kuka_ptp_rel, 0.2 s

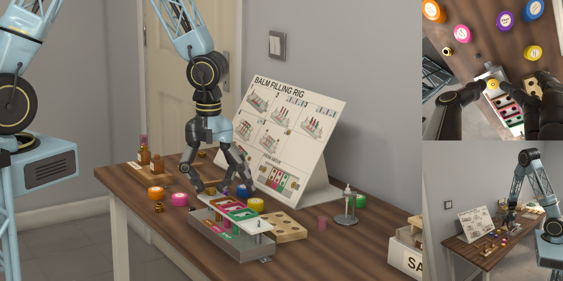R joints 17 25 -30 132 27 28 -17, 398 -327 898, 1 -1 -100, 62 -79 2, 27, tips 0 -25 176, 30 95 176, 0 25 178, -30 99 175. Torso joints 482. Base. Camera -731 -1223 1452, 75 59 -30, 62 -79 0

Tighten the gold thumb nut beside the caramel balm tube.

PTP_REL {A1 3.10, A2 -0.97, A3 3.67, A4 -0.04, A5 -4.03, A6 -0.57, A7 -14.48}
GRIP(33.2)
SET_thumb({thumb_x 0.0, thumb_y -1.6, thumb_z 0.0})
SET_index({index_x 0.0, index_y 8.6, index_z -4.6})
SET_middle({middle_x 0.0, middle_y 1.4, middle_z 0.0})
SET_ring({ring_x 0.0, ring_y 7.4, ring_z -4.0})
